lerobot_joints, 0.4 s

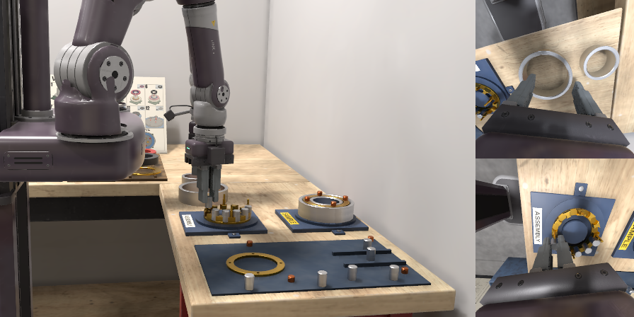R joints -39 16 41 109 0 13 114, 290 -2 69, 0 0 -100, 96 26 0, 15. L joints 11 16 34 124 1 7 -36, 309 237 80, 0 0 -100, 41 91 0, 73. Torso joints 715. Base. Camera 108 -1194 390, 20 96 -19, 98 -19 4
{"right_j1.pos": -39.1, "right_j2.pos": 16.4, "right_j3.pos": 40.7, "right_j4.pos": 109.3, "right_j5.pos": 0.3, "right_j6.pos": 13.3, "right_j7.pos": 113.6, "right_grip.pos": 16, "left_j1.pos": 10.9, "left_j2.pos": 15.6, "left_j3.pos": 33.5, "left_j4.pos": 123.9, "left_j5.pos": 0.9, "left_j6.pos": 7.0, "left_j7.pos": -35.9, "left_grip.pos": 78, "t1.pos": 714.8, "forward.pos": 0.0, "left.pos": 0.0, "turn_left.pos": 0.0}

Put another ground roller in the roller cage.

{"right_j1.pos": -39.1, "right_j2.pos": 20.1, "right_j3.pos": 42.7, "right_j4.pos": 107.1, "right_j5.pos": 0.4, "right_j6.pos": 9.7, "right_j7.pos": 113.5, "right_grip.pos": 10, "left_j1.pos": 10.9, "left_j2.pos": 15.6, "left_j3.pos": 33.5, "left_j4.pos": 123.9, "left_j5.pos": 0.9, "left_j6.pos": 7.1, "left_j7.pos": -35.9, "left_grip.pos": 78, "t1.pos": 714.8, "forward.pos": -0.1, "left.pos": 0.1, "turn_left.pos": 0.0}
